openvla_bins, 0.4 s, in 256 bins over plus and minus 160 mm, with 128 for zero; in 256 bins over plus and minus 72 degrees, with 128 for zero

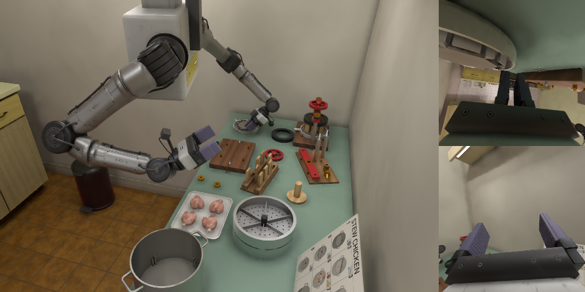R -22 -19 954, 85 -52 -11, 17 46 -87, 94. L 160 -103 1794, -70 67 26, 20 53 -82, 12. Base. Camera 1757, 0 -84 -54

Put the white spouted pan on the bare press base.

128 128 128 128 128 128 255 128 136 132 128 128 128 32 128 128 128
